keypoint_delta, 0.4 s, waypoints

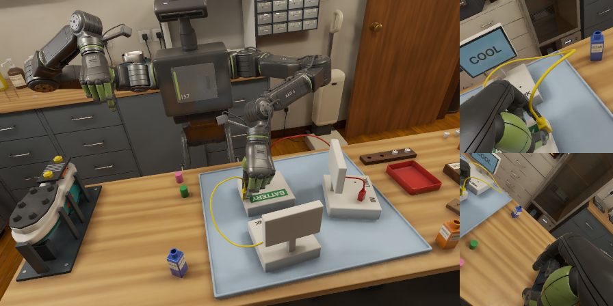R -364 311 735, 1 100 0, 27 0 -96, 17, tips 15 24 124, 15 69 125, 7 44 74, -10 40 66, -21 39 59. L -2 532 573, -29 96 -6, -20 0 98, 5, tips 15 -33 124, 15 -61 125, 7 -44 67, -10 -42 60, -21 -40 54. Base. Camera 612, -5 57 82, 100 9 0

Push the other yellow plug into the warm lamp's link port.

R500500500499500504501500495t500500500i500500500m500500500r500500500l500500500 L516470499497500495496500505t500489497i502511497m500500497r500499497l500499498 B500500500
